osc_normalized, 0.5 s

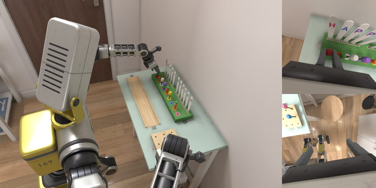R 298 -286 261, 0 0 -100, 0 -100 0, 110. L 603 427 87, 51 0 -86, -7 -100 -4, 20. Base. Camera 114 -502 947, 26 64 -72, 93 -37 1

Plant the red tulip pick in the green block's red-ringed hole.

[0.000, 0.000, 0.000, 0.000, 0.000, 0.000, -1.00, 0.000, 0.001, -0.057, 0.000, 0.000, 0.000, 1.00, 0.000, 0.000, 0.000]
